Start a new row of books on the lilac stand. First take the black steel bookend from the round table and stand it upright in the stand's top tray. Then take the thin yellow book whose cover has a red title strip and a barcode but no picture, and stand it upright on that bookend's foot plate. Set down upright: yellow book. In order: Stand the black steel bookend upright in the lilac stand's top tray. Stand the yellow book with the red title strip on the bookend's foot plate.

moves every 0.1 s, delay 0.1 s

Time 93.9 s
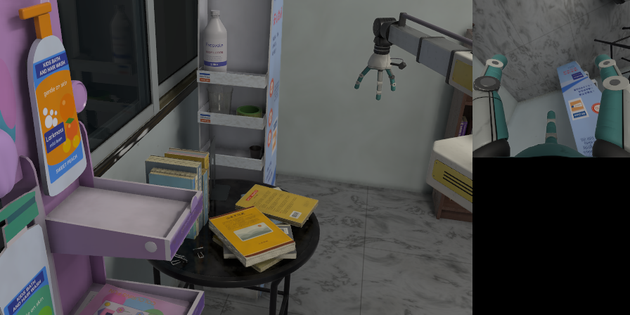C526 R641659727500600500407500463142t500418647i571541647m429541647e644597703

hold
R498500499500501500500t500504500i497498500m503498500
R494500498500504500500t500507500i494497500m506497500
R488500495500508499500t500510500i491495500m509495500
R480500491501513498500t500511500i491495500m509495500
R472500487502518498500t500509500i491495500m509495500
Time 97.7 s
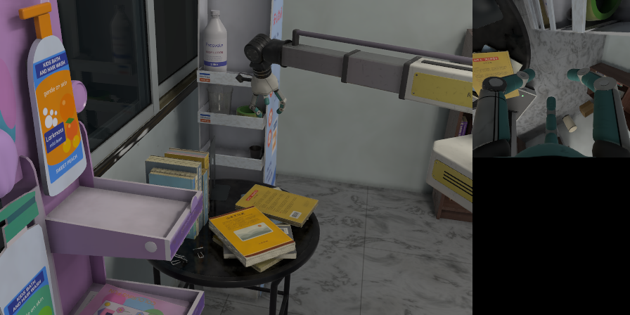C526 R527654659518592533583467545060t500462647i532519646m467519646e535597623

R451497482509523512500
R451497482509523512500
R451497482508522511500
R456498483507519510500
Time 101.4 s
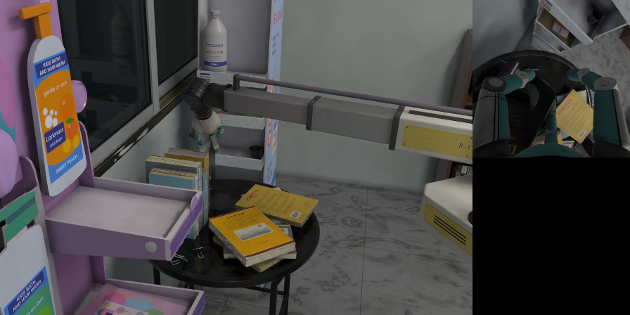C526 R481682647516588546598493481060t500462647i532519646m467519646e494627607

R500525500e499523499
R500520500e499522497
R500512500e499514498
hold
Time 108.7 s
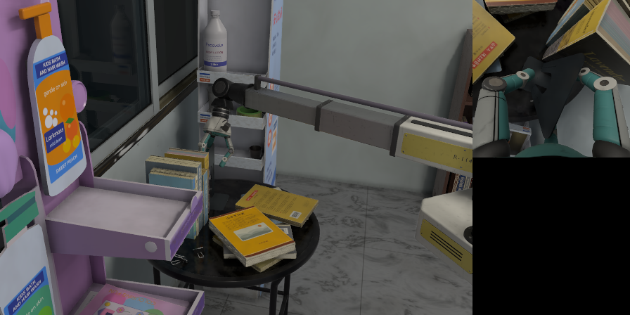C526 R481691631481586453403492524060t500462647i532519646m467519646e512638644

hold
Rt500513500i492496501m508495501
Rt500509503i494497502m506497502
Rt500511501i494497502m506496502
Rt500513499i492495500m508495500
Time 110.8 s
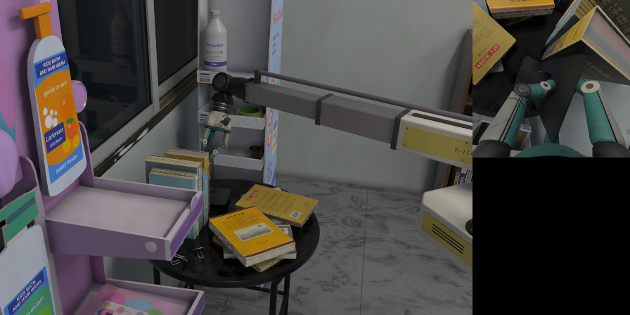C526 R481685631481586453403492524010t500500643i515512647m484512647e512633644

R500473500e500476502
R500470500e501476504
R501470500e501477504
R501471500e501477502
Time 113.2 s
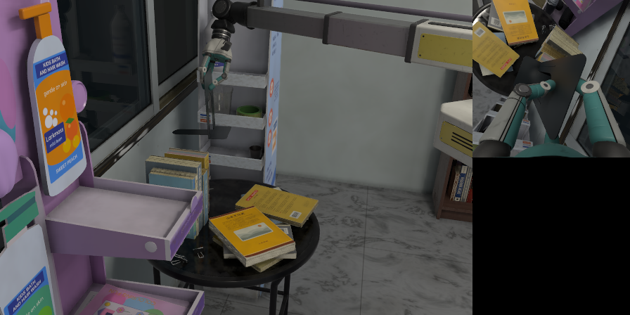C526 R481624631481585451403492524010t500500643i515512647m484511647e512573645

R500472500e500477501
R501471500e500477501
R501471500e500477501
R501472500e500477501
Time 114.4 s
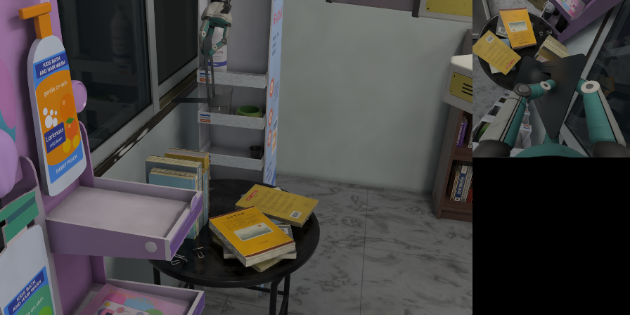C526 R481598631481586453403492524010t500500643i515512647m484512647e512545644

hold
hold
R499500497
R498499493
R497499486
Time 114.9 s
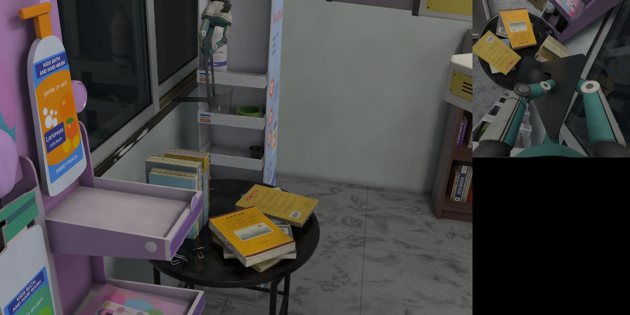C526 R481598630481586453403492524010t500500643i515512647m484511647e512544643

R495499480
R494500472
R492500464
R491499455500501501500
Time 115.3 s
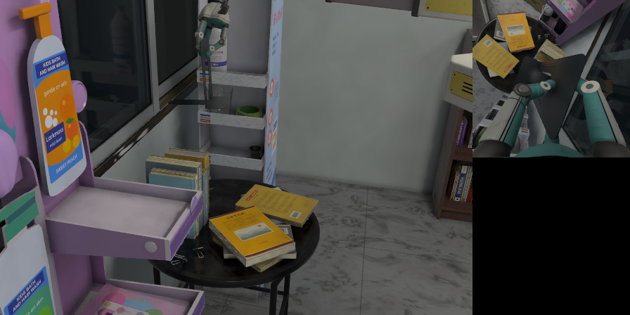C526 R479598623481586453403492524010t500500643i515512647m484512647e510544636

R490499450
R490499445500501501500
R489500442
R489500440500501501500
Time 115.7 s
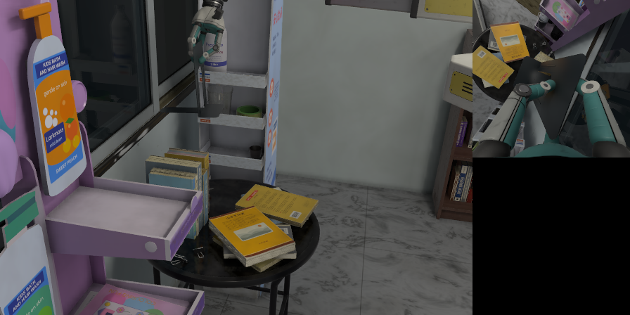C526 R475597603480586453404491525010t500500643i515512647m484511647e508544618

R490499440500501501500
R491499440500501501500
R492499440500501501500
R492499440500501501500
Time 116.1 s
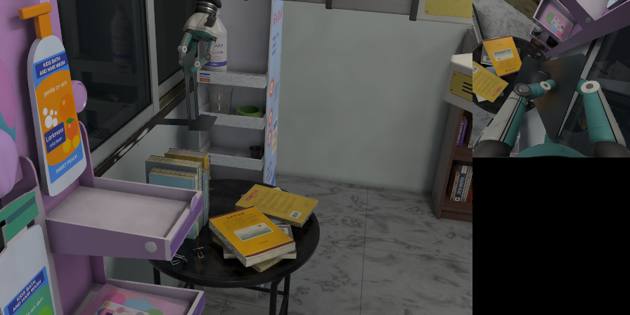C526 R470598578479586454404490526010t500500643i515512647m484511647e506544596

R492499440500501501500
R493499440500501501500
R493499440
R494498440499501501500
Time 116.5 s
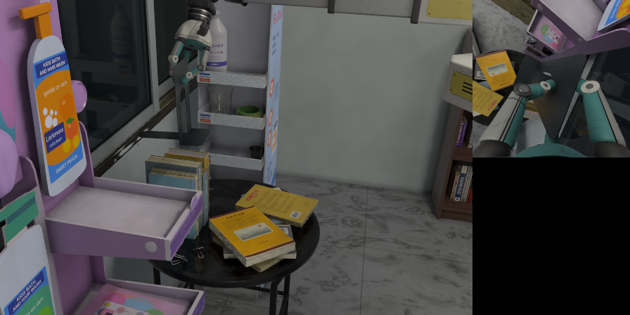C526 R467598554477586455405489528010t500500643i515512647m484511647e504544573

R494498440499501501500
R495499442
R496499445500501501500
R497499452
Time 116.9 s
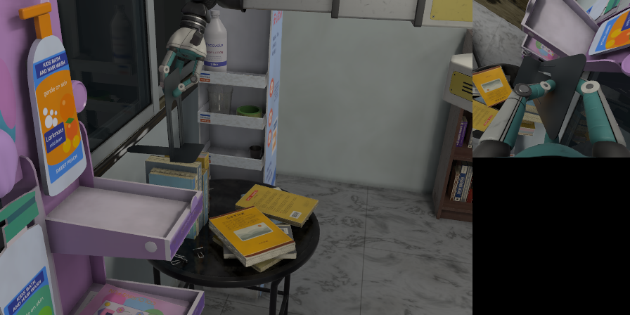C526 R464597529476586455405489529010t500500643i515512647m484511647e503544552

R498498458499501501500
R499498467499500501500
R499499474
R500499483
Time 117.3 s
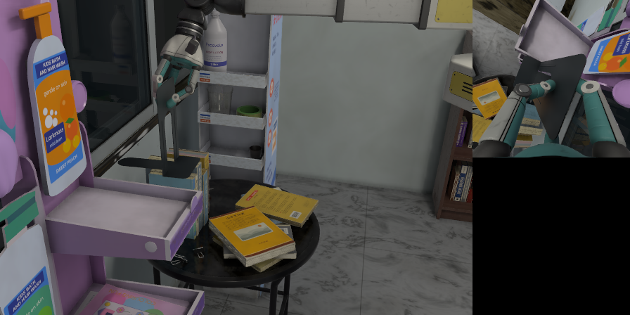C526 R463597511474585454405488530010t500500643i515512647m484511647e503544537

R500499490
R501499496
hold
hold
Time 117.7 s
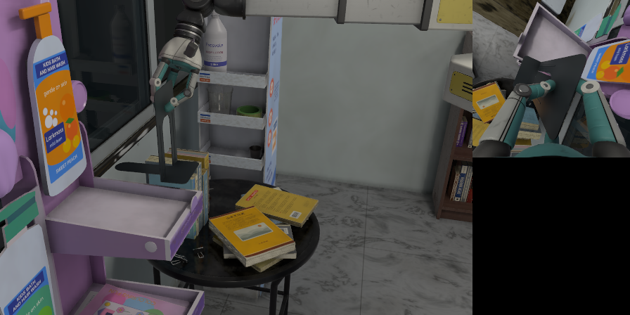C526 R463597506474585454405488530010t500500643i515512647m484511647e503544532

hold
R499499497
R497500492500501500500
R494500485
R491500479
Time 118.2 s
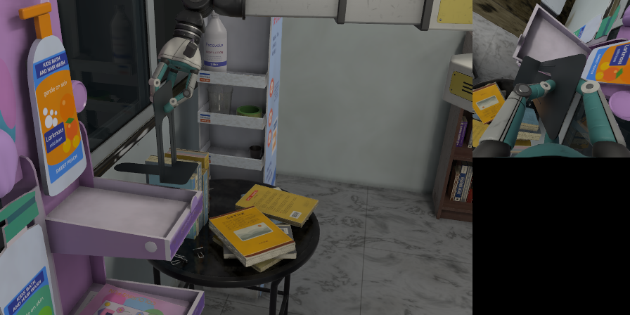C526 R462597505474585454405488530010t500500643i515512647m484511647e503544531

R487500472500501501500
R485500465
R484500461501501500500
R483499460501501500500
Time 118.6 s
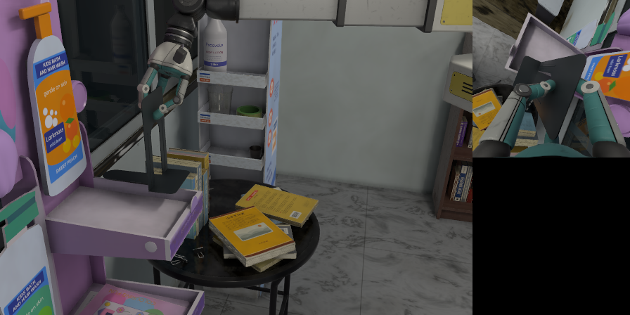C526 R457597494473585455406487531010t500500643i515512647m484511647e499545521

R483499461
R484500463500501501500
R486500468
R489499474500501501500
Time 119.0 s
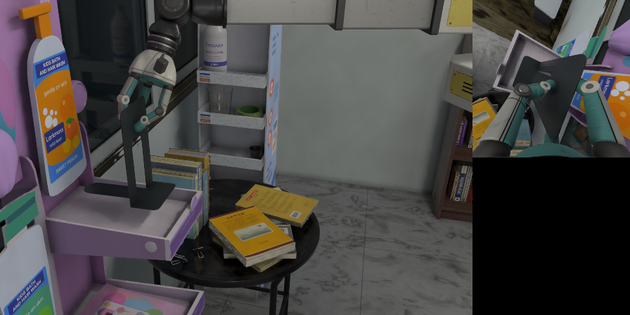C526 R450597478473586456406487532010t500500643i515512647m484511647e492544506

R493499482500501500500
R496499490
R498499496
hold
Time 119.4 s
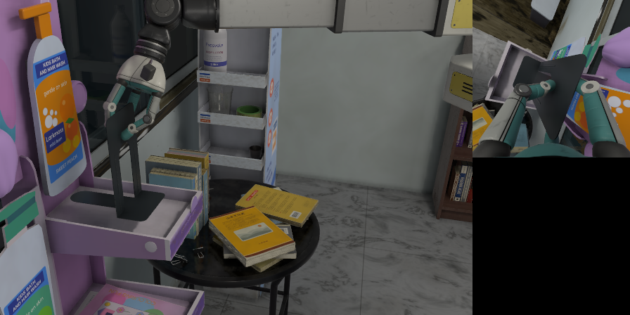C526 R446597470472586457407487534010t500500643i515512647m484511647e489545499

R501499500
hold
hold
R500504500e500505500
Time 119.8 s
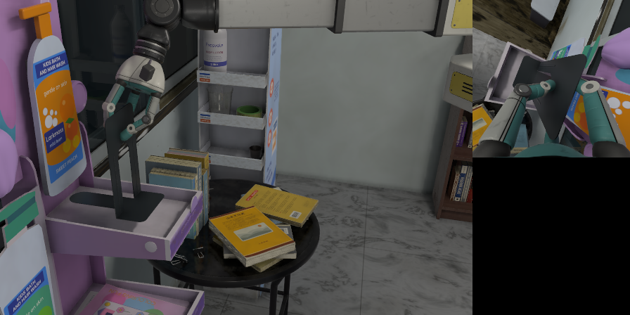C526 R446597469472586456407487534010t500500643i515512647m484511647e489545499

R500512500e500513500
R501521500e500520499
R501526500e500524499
R501524501e500524500
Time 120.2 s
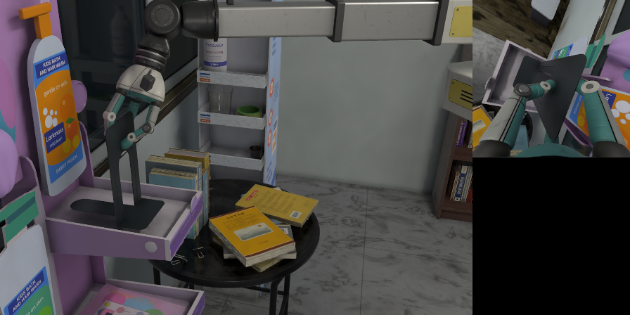C526 R446603469472586457407487534010t500500643i515512647m484511647e488549498

R500518501e501520501
R500509501e500511500
R501502500e500503499
Ri500495500m501495500
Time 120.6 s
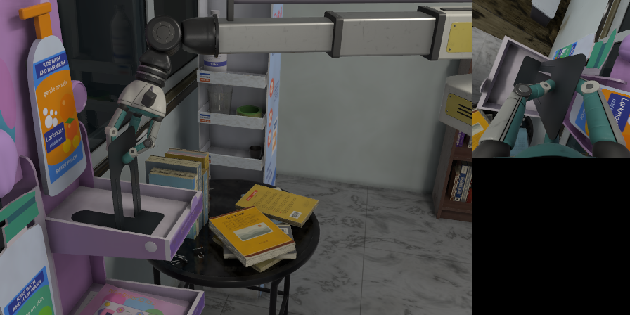C526 R446609469472586457407486534010t500500643i515511647m484511647e489557499

Ri499493499m502493499
Ri499490498m502490499
Rt500501499i508498500m493499500
Rt500492499i508500499m492501499
hold
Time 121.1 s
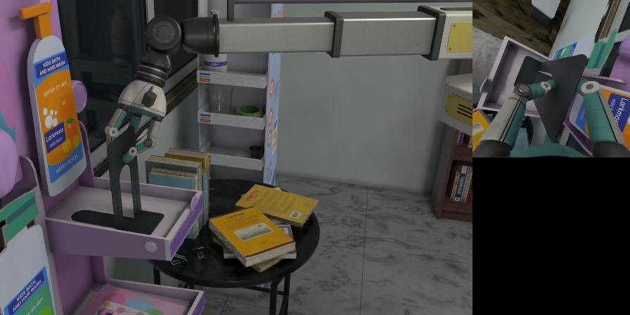C526 R446609469472586457407486534011t500500643i516513648m484513648e489557498

Rt500492499i507502498m493503498
R500500500t500489501i506506498m493506499
Rt500489503i508508500m491508501
Rt500490503i509507501m492506501
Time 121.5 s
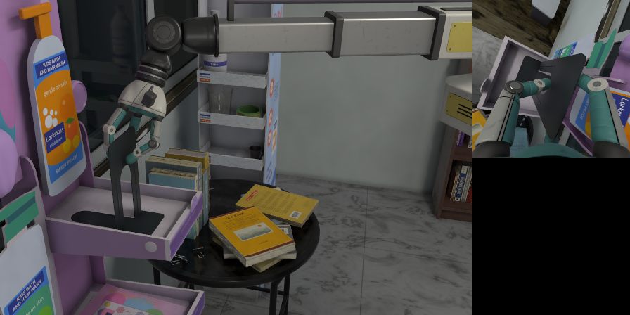C526 R446609469472586457407486534029t500490642i525515646m475515646e489557498

Rt500493503i507503501
Rt500495502m497500500
Ri502499500
Rt500498501m499499500
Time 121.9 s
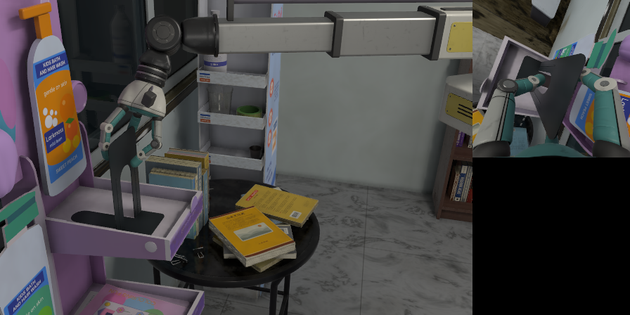C526 R446609469472586457407486534050t500479646i533521647m467521647e488557498

hold
Rt500499500
Rt500491500i494496500m506496499
R501500504t500487500i497498500m503497499
R502500509t500485500i501500500m499500500
R504500518t500487500i506503500m494503500
R506500527t500488500i509505500m491505500
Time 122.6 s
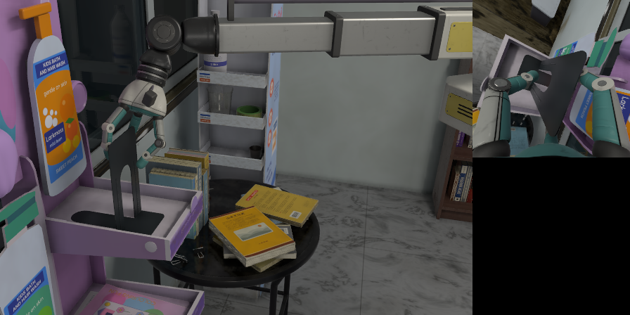C526 R447609471472586457407486534054t500466647i531518647m470518647e489557500

R508500538t500489500i510506500m490506500
R510500547t500489500i510506500m489506500
R513500556500501499500t500489500i510506500m489506500
R514500561499503498500t500488500i511506500m489506500
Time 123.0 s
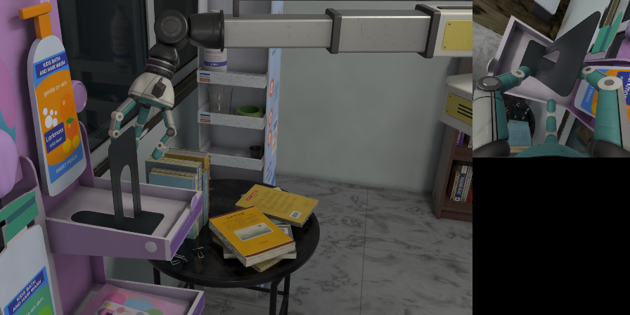C526 R450609485472586457407487534079t500452647i541524647m459524647e492557512

R516500563497507496500
R517499562495511494500
R520499559493515491500
R522498557491518489500
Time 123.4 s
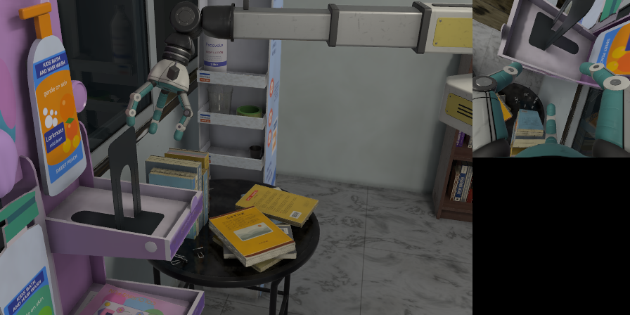C526 R456609510472585456410493542102t500441647i551529647m449529647e498557535

R525497555489521488500
R526497554489522487500
R527496552489522487500
R528495551489521487500
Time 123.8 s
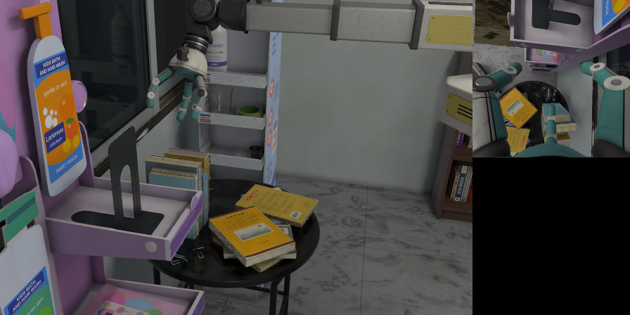C526 R466608533473583451426514565103t500440647i552530647m448529647e507557557

R530495550489521487500
R532495549489521486500
R533494547488521486500
R534493545488520487500
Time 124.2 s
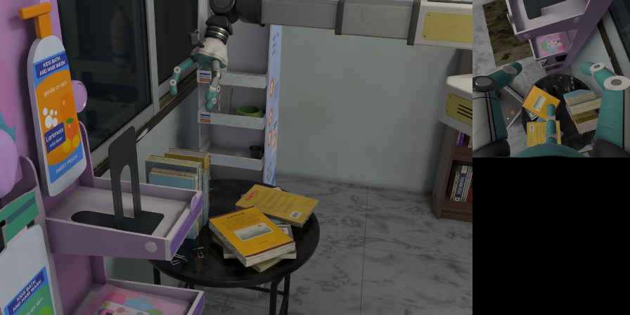C526 R478606553473580446453538580103t500440647i552530647m448529647e518557577

R535493544488520487500
R537493543488520486500
R538492542487520486500
R539492540487520487500
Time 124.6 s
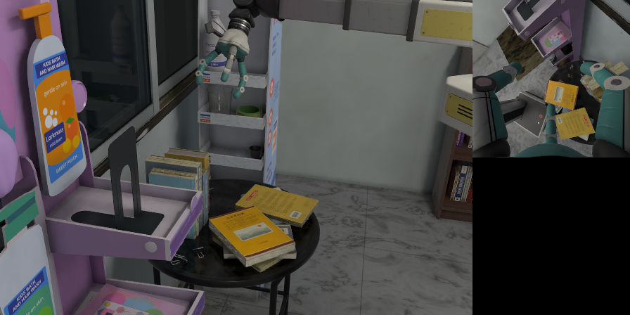C526 R492603571471575440485558580103t500440647i552530647m448529647e532557596

R538492536488518488500
R535493531489516488500
R529494525490513490500
R523495520492511492500
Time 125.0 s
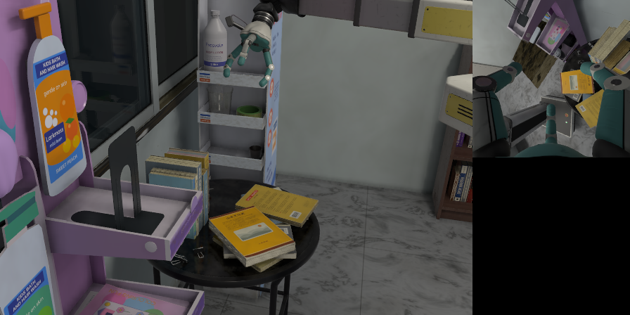C526 R507599586467569436517571568103t500440647i552530647m448529647e547557610

R516496513495507495500
R510498508497504497500
R505499504
hold
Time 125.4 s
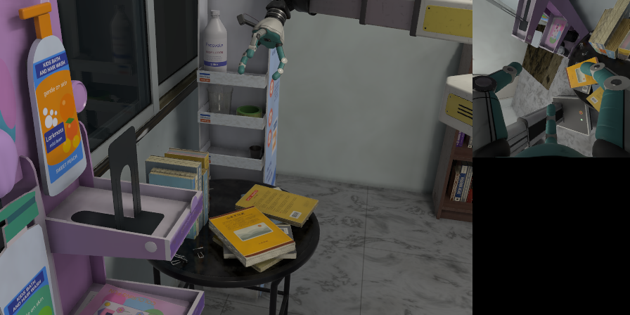C526 R514598592465566434530575559103t500440647i552530647m448529647e555557616

R500500500500500500500
hold
hold
R500502500
R500507500e500507499
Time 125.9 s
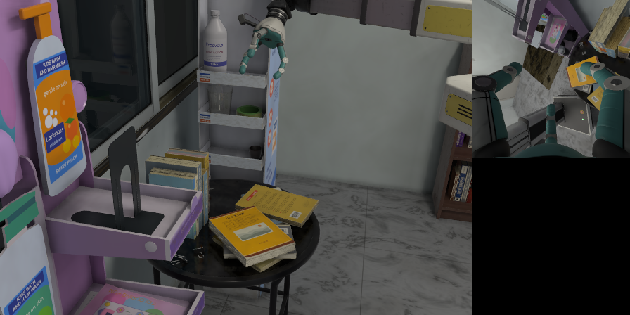C526 R515598592465566434531575559103t500440647i552530647m448529647e555557617

R500513500e500513499
R500519500e500518499
R500523500e500522499
R500528500e499524498
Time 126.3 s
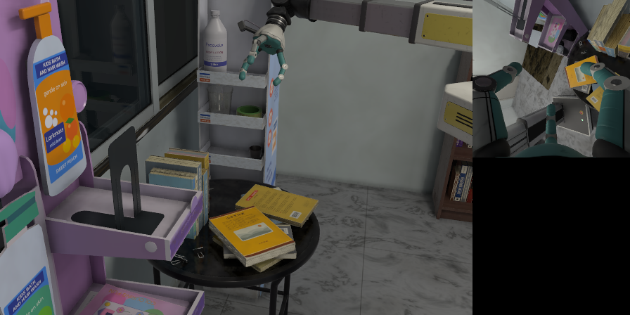C526 R515603592465566434531575559103t500440647i552530647m448529647e555561617

R500530500e499524497
R500530500e499524497
R500527500e500523499
R500527500e500523499
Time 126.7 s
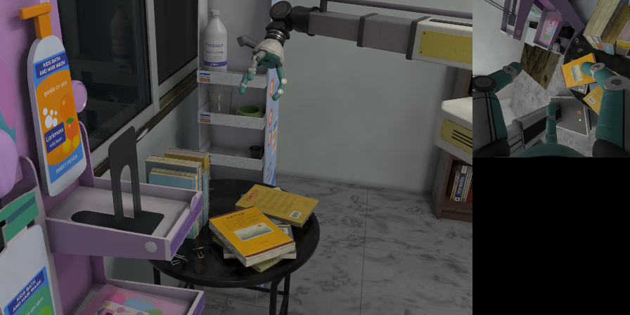C526 R515615592466568435531573560103t500440647i552530647m448529647e555571616

R501527500e500523499
R501527500e500523499
R500526500e500523500
R500527500e500523499
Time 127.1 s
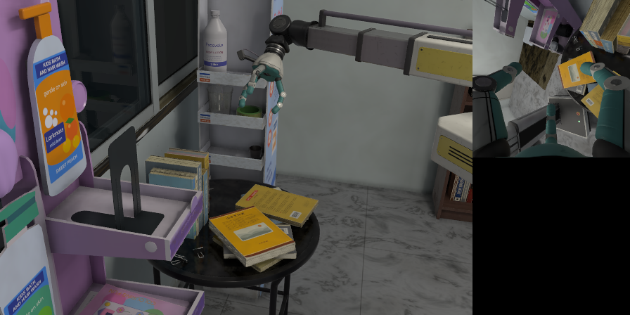C526 R515624592466568435531573560103t500440647i552530647m448529647e555581616

R500527500e500523499
R500527500e500523499
R500527500e500523499
R500527500e500523500
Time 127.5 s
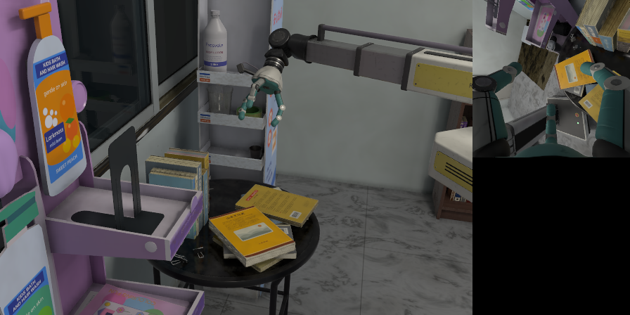C526 R515634592466568435531574560103t500440647i552530647m448529647e555591616

R500527500e500523500
R500526500e500523500
R500525500e500523500
R501522500e501523501
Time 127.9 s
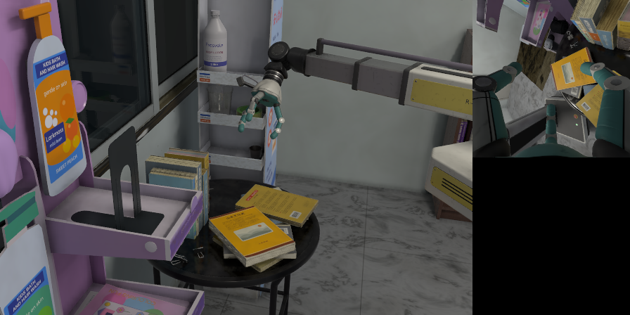C526 R515644592466568435531574560103t500440647i552530647m448529647e555601616

R501518500e501520502
R500511500e501512501
hold
R500500500
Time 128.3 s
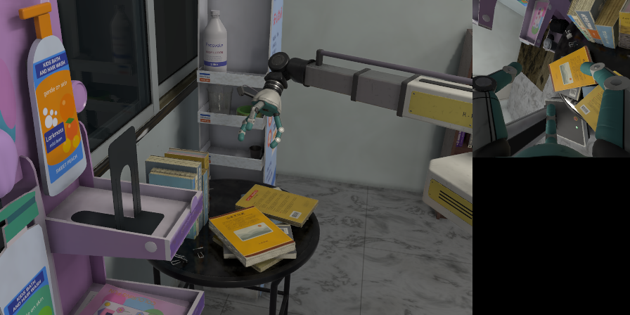C526 R515651592465566434531575559103t500440647i552530647m448529647e555610617

hold
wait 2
R500503500e500503500
R500508500e500508500
R500514500e500514500
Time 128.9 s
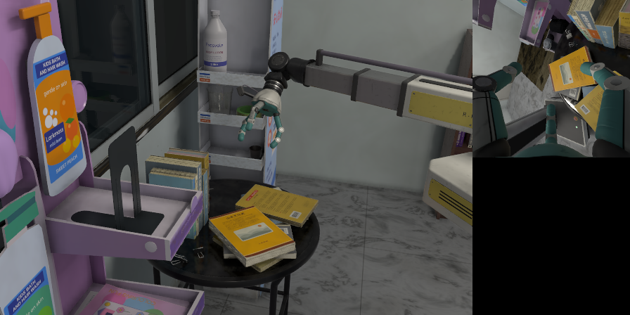C526 R515651592465566434531575559103t500440647i552530647m448529647e555610617

R500520500e500519500
R500525500e500523499
R500529500e499524498
R500530500e499524498
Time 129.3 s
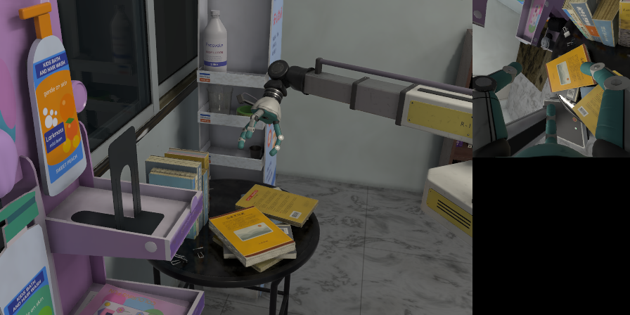C526 R515658592465567434531575559103t500440647i552530647m448529647e555617617

R500529500e499523498
R500528501e500523499
R500527501e500523500
R500526500e500523500
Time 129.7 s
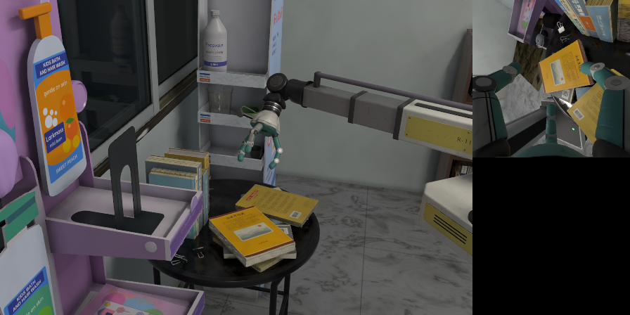C526 R515669592466568435531573560103t500440647i552530647m448529647e555627616

R501526500e500523499
R501528500e500523499
R500527500e500523499
R500526500e500523499
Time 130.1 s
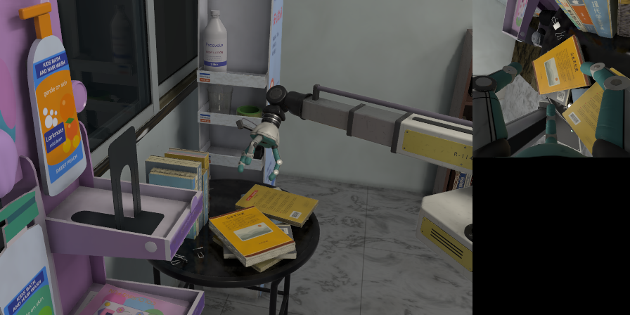C526 R515679593466568435531573560103t500440647i552530647m448529647e555637616

R500527500e500523500
R500527500e500523499
R500527500e500523499
R500527500e500523499
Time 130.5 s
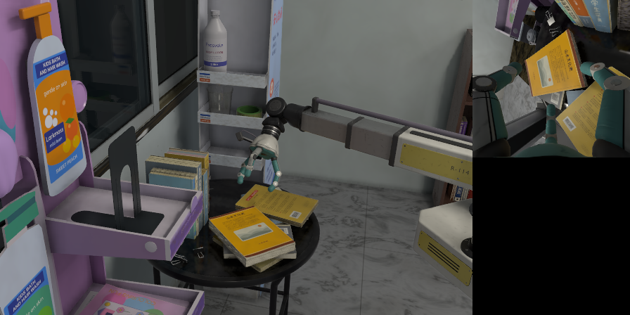C526 R515689592466568435531574560103t500440647i552530647m448529647e555647616

R500527500e500523499
R500526500e500523500
R500522500e501523502
R500516500e501519502
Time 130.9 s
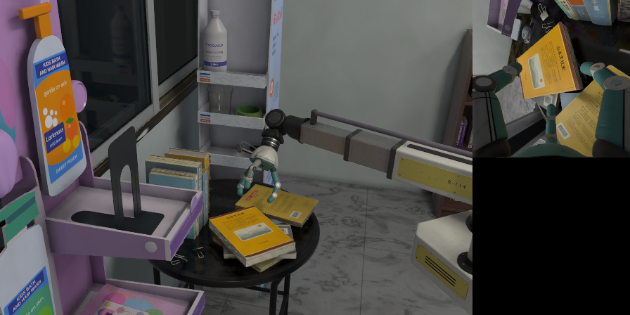C526 R515699592466568435531574560103t500440647i552530647m448529647e555657616

R500509500e501510501
hold
hold
hold
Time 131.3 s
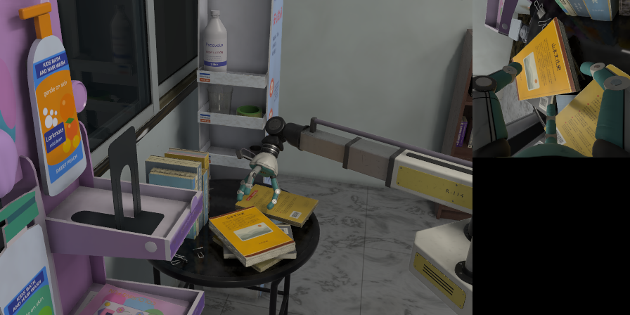C526 R515703592465566434531575559103t500440647i552530647m448529647e555663617

hold
R500503499502500499500
R500507497504500498500
R499513495508500495500
R499518494512500494500
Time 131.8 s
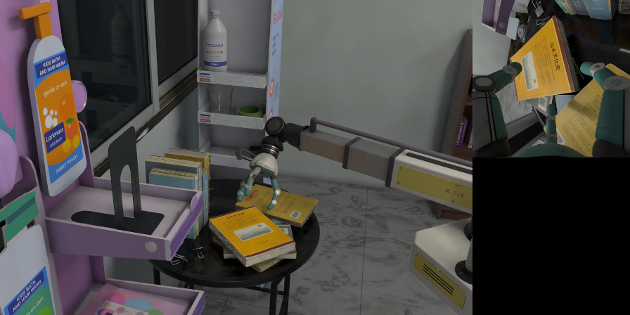C526 R515705592466568435532573561103t500440647i552530647m448529647e555662615

R499519494513500494500
R499517495512500494500
R500513499510500495500
R500510502508501496500
